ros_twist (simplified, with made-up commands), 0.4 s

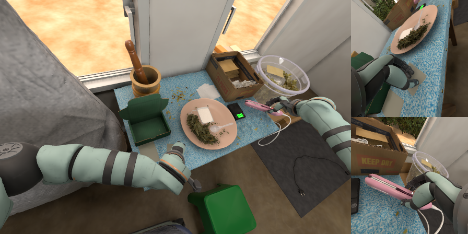R 573 -614 49, 21 22 -95, 74 -67 1, 24, tips 10 20 104, 20 55 105, 4 58 105. L 456 -145 12, -2 0 -100, -86 51 1, 14, tips 14 -25 105, 17 -53 105, 4 -50 105. Base. Head -17 30. Camera 340 -29 535, 46 -26 -85, -25 -96 15

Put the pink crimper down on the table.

right_twist: {linear: {x: 0.000, y: 0.000, z: 0.000}, angular: {x: 0.00, y: 0.00, z: 0.00}}
right_gripper: {position: 0.010}
right_thumb: {thumb_x: 0.000, thumb_y: 0.000, thumb_z: 0.000}
right_index: {index_x: 0.000, index_y: 0.000, index_z: 0.000}
right_middle: {middle_x: 0.000, middle_y: 0.000, middle_z: 0.000}
left_twist: {linear: {x: 0.041, y: 0.018, z: 0.000}, angular: {x: 0.00, y: -0.01, z: 0.66}}
left_gripper: {position: 0.015}
left_thumb: {thumb_x: 0.000, thumb_y: 0.000, thumb_z: 0.000}
left_index: {index_x: 0.000, index_y: 0.000, index_z: 0.000}
left_middle: {middle_x: 0.000, middle_y: 0.000, middle_z: 0.000}
cmd_vel: {linear: {x: 0.000, y: 0.000}, angular: {z: 0.000}}
head: {pan: 0.00, tilt: 0.00}
